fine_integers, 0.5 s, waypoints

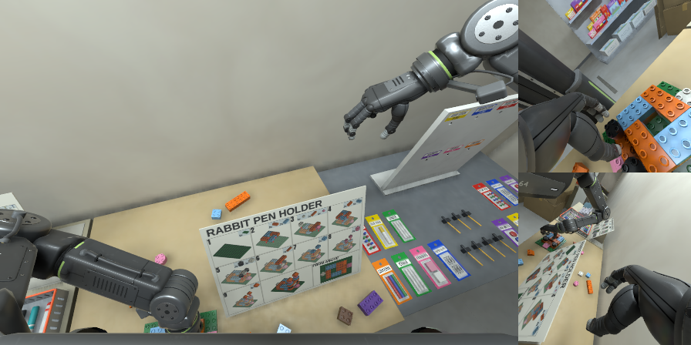R 448 -219 423, 0 0 -100, 6 100 0, 51, tips 13 8 105, 20 71 105, 6 71 105, -8 34 55, -18 33 50. L 96 153 73, 2 0 -100, 99 16 2, 46, tips 12 -10 105, 20 -69 106, 5 -69 106, -8 -35 53, -18 -33 47. Base. Head 0 52. Camera 128 -1 702, 62 0 -78, 0 -100 0
44837,-21865,42299,-999,-31400,-56,5123,1278,752,10459,1961,7121,10512,552,7149,10526,-835,3355,5543,-1806,3259,4992,9649,15346,7258,20232,23836,228,4586,1229,-1033,10469,2018,-6867,10562,483,-6893,10577,-838,-3467,5255,-1815,-3330,4696,0,0,0,-1,9003

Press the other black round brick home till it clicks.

44857,-21875,42289,-999,-31390,-59,5150,1301,767,10456,2036,7175,10541,554,7133,10523,-836,3357,5556,-1753,3278,4909,11732,15738,6568,19888,23546,1031,5124,1236,-751,10463,2015,-7105,10555,480,-7171,10572,-838,-3454,5430,-1713,-3193,4875,-1,-2,1,28,9031
